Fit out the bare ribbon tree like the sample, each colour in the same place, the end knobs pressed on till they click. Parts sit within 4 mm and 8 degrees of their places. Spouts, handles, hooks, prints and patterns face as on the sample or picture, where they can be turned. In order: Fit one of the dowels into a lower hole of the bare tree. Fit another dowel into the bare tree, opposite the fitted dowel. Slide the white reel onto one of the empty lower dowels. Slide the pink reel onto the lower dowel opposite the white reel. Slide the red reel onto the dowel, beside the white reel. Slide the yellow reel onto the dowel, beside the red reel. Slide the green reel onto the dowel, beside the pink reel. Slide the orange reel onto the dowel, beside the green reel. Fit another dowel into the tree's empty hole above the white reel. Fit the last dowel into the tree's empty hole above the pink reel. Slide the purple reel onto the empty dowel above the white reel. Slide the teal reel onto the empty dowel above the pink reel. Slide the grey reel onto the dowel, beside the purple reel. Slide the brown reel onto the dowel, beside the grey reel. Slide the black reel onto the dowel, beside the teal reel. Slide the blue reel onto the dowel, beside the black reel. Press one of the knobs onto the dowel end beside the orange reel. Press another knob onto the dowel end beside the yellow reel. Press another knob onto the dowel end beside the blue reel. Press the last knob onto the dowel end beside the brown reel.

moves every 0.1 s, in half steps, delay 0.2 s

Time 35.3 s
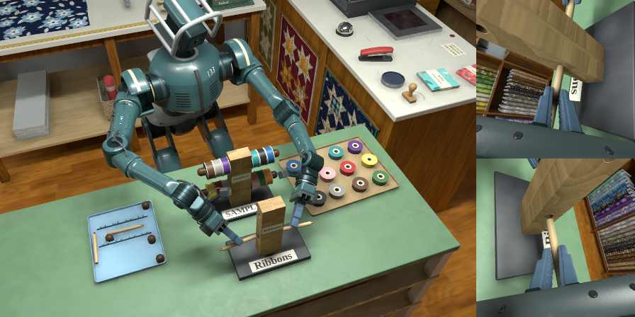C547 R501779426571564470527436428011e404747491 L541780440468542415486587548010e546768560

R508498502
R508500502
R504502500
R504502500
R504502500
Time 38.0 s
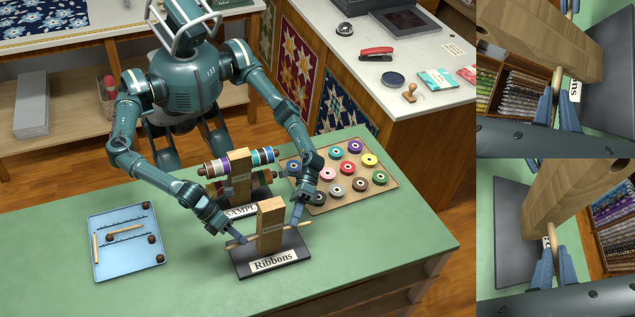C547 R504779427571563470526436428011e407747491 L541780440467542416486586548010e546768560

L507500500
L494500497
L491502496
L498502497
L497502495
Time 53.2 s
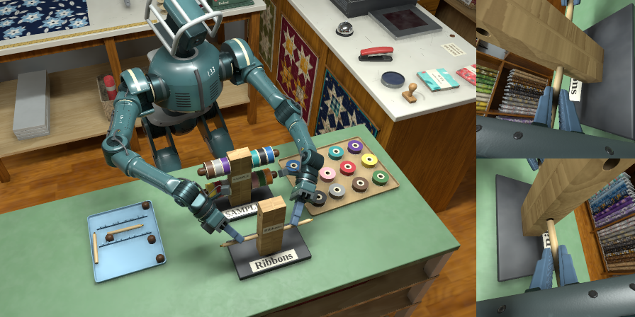C547 R502778427571563470527436428011e405746491 L541780441468542415487587548010e547768561

R503502498
R504500502
R502498503
R503496505
hold
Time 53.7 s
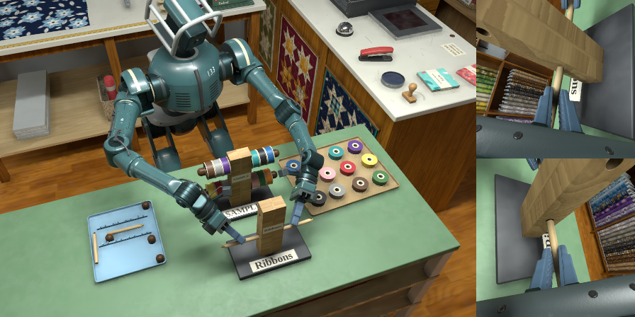C547 R502778427571563470526436428011e406747491 L541780441468542415486587548010e547768561

hold
hold
R508500502 L495500499
R515500505 L488502495498502501500
R524500509 L476502491
R530500512501498497500 L467502487501504502500
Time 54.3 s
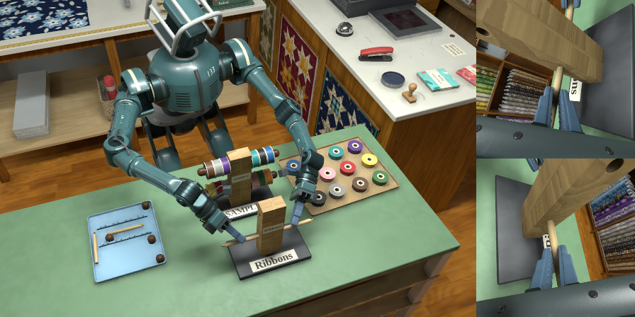C547 R503778427571564470527436428011e406746491 L541780441469542415486587548010e547768561

R537502516501496497500 L458500483
R540502516502494496500 L456500484499506503500
R538500517501494495500 L458500487
R533500518 L455498487498508504500
R525500515 L455498487
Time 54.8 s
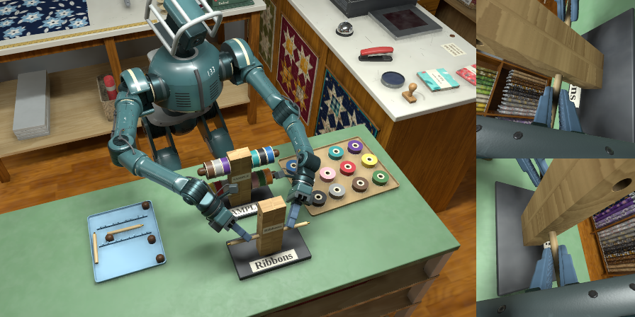C547 R508778429571564470527436428011e411746491 L538780439468542415486586548010e545768559

hold
R519498512502494496500
hold
R519498512
hold
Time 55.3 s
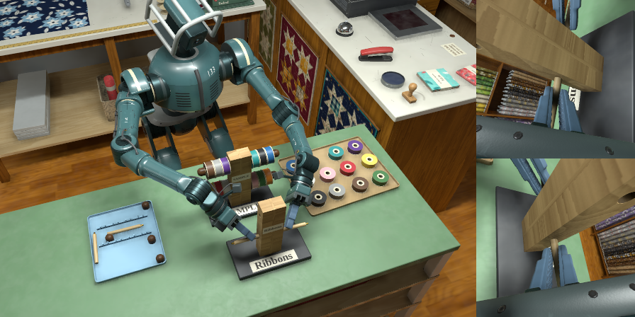C547 R510778429572563470527436428011e411747491 L537780439468542415486586548010e544768559

hold
R516498512501496497500 L464496491
R514500508 L467496491
R508500507499498498500 L473498493498506501500
R505500504500500500500 L481498495498504501500
R501500502500500500500 L489498497500502500500
R500500500500500500500 L495498499
L497498499499500498500
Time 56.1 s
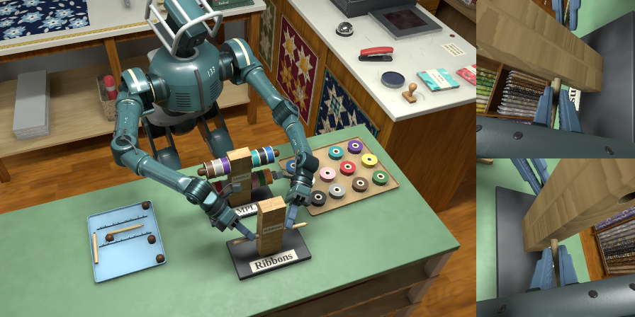C547 R510778429571563470526436428011e411746491 L537780439468542415486586548010e545768559

R500500500500500500521 L500498500499500498521
hold
hold
hold
hold
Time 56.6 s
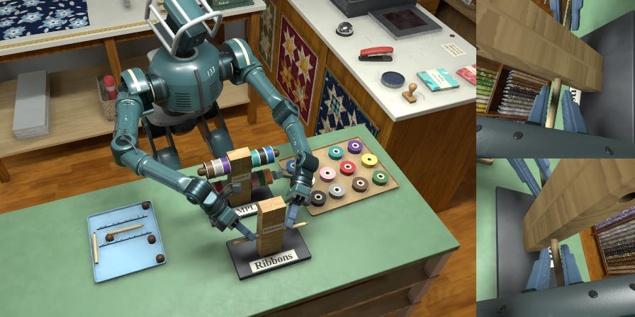C547 R510778429571563470526436428026e411746491 L536780439468542415487587548029e545768559

hold
R497500499 L501500502
R494496501 L503498505
R489490504 L505494513
R480474509501502502500 L513488527501498502500e526516522
R471456514504502502500 L524486537503496505500
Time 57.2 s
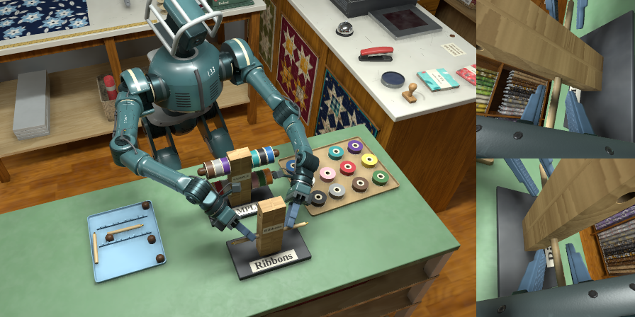C547 R509777430571563470526436428032e410746491 L537780439468542415487587548031e545768559

R473434518508504502500e475454505 L535490540509492511500
R479418519513506502500 L541494539515490517500
R485406525517510502500 L544500537518486519500
R490404531522512501500 L546502536520482523537
R496408544522514501500 L545504538520480523500
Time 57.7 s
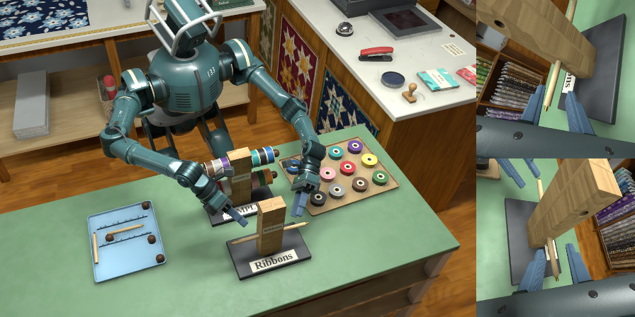C547 R503762434569566472524442423032e405737492 L545777449470546417475581554031e554771567

R497414555523516500537 L544506544519480524500
R498424568523518500500 L541504550519478524500
R500436579522520499500 L538504554519478524500
R503450589521522497500 L536504558518478522500
R504464595520522495500 L534504563515476521500
